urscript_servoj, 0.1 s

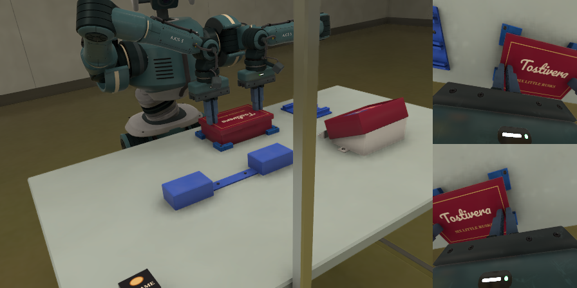R joints 121 13 -110 120 112 -66 98, 301 -6 71, 1 0 -100, -1 -100 0, 7. L joints 98 52 -89 137 98 -91 85, 300 163 71, 0 0 -100, -1 -100 0, 6. Torso joints 316. Base. Camera 1209 -507 469, -79 44 -42, 52 85 -8
servoj([2.1147, 0.2355, -1.9143, 2.1025, 1.9485, -1.1546, 1.7077]) # right
rq_move(239) # right
servoj([1.7048, 0.9075, -1.5547, 2.3867, 1.7141, -1.5917, 1.4756]) # left
rq_move(242) # left
set_torso([0.316])
set_base([0.000, 0.000, 0.0000])

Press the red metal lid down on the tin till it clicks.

servoj([2.1151, 0.2377, -1.9131, 2.1027, 1.9506, -1.1571, 1.7055]) # right
rq_move(236) # right
servoj([1.7107, 0.9083, -1.5477, 2.3848, 1.7296, -1.5969, 1.4737]) # left
rq_move(237) # left
set_torso([0.314])
set_base([0.000, 0.000, -0.0001])
